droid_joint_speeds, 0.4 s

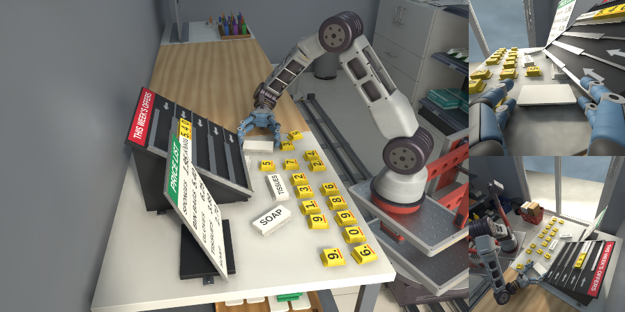R joints 65 33 107 61 97 -56, 691 -294 30, 60 77 -21, 79 -62 1, 106, tips 18 -61 147, 18 62 147, -18 62 147, -18 -62 147. Torso joints 158. Base. Camera 1222 575 629, -38 -75 -55, -88 47 -4

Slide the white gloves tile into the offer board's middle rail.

[0.00, 0.00, 0.00, 0.00, 0.00, 0.00, 0.36, 0.000, 0.022, 0.000, 0.000, -0.034, 0.000, 0.000, -0.033, 0.001, 0.000, 0.035, 0.000, 0.000, 0.000, 0.000, 0.000]
